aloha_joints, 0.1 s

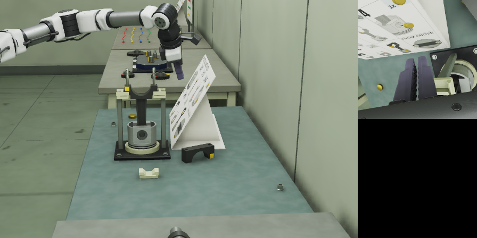R joints -57 98 84 89 108 95 -26, 838 192 273, 24 35 -90, -3 -93 -37, 5. Torso joints 662. Base. Camera 721 -1473 641, 6 95 -30, 100 -7 0
[-0.989, 1.707, 1.474, 1.550, 1.878, 1.653, -0.453, 0.04, 0.662, 0.000, 0.000, 0.000]

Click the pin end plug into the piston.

[-1.047, 1.667, 1.429, 1.477, 1.900, 1.614, -0.686, 0.30, 0.662, 0.000, 0.000, 0.000]
